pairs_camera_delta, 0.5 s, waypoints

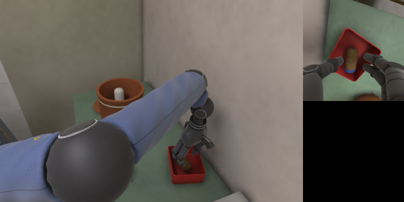R 151 224 846, -6 77 63, -84 31 -45, 52, tips 0 -38 176, 15 36 178, -15 37 178. Base. Camera 761, 1 -83 -56

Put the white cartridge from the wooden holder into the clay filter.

position x=-81 y=-50 z=-46 rotation rx=-0.6 ry=+4.8 rz=-0.6 grip=+11 thumb thumb_x=+0 thumb_y=-5 thumb_z=+0 index index_x=+0 index_y=+5 index_z=+0 middle middle_x=+0 middle_y=+5 middle_z=+0 | base forward=+0 left=+0 turn_left=+0.0
